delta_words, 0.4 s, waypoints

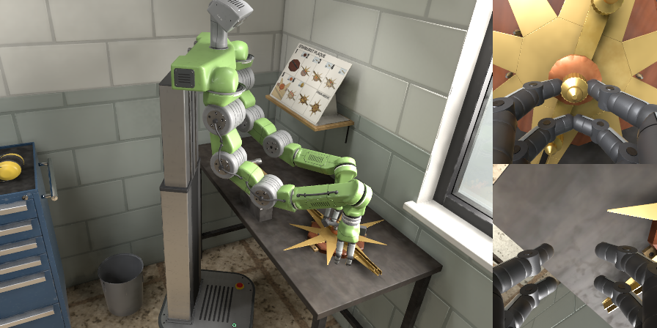R 371 924 1062, 0 100 0, 26 0 96, 38, tips 18 -27 146, 18 27 146, -18 27 147, -18 -26 146. L 399 977 1316, 0 100 0, -72 0 -69, 18, tips 19 17 147, 18 -18 146, -18 -6 142, -18 5 142. Base. Camera 1864, 2 48 88, 100 -5 0

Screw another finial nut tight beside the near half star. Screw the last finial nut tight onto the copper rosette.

R right 0 close 1t500500500i500500500m500500500r500500500 L right 6 away 5 cw 22 close 15t500480491i501527488m500514493r500486492 B500500500
